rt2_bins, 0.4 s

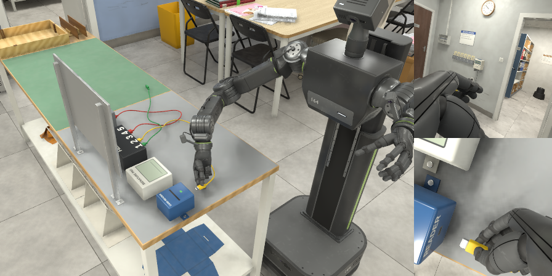R 601 -120 45, 39 83 -41, -4 -43 -90, 2, tips 15 43 101, 19 58 107, 3 57 108, -9 32 49, -18 32 45. L 488 339 397, 81 -35 -46, -52 -79 -32, 81, tips 13 10 103, 18 -89 104, 3 -89 105, -11 -90 102, -24 -88 86. Base. Camera 1151 598 912, -50 -63 -60, -79 62 1

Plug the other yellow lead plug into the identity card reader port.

0 149 127 128 128 138 137 255 128 128 128 128 128 128 128 128 128 128 128 128 128 128 128 128 128 128 128 128 128 0 128 128 128 128 128 128 128 128 128 128 128 128 128 128 128 128 128 128
